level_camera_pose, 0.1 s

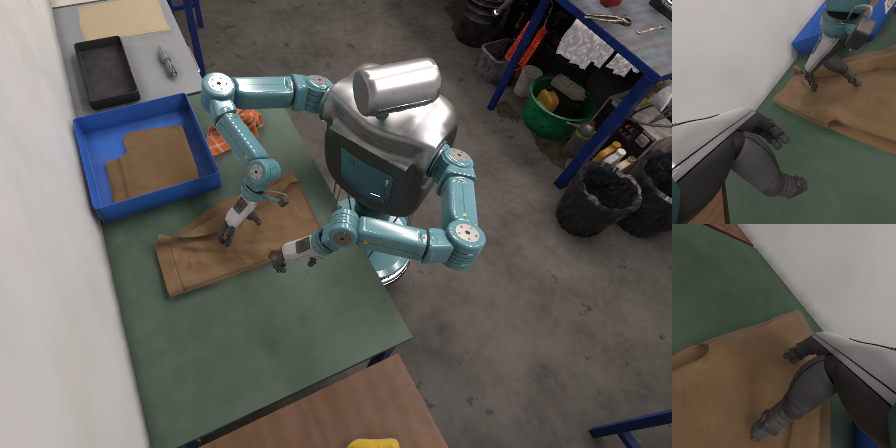R -186 1121 665, 0 100 0, -76 0 -65, 96, tips 15 -12 123, 21 104 125, 4 106 125. L -17 1031 521, 0 100 0, 99 0 14, 57, tips 15 -11 124, 21 -82 125, 4 -83 125. Base. Camera 1977, 7 84 53, 100 -8 0
R453780416500600500424500435096t500500500i500500500m500500500 L496758380500600500599500514057t500500500i500500500m500500500 B500500500

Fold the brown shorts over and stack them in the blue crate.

R454782417500600500423500436096i500502500 L495758379500600500598500518057
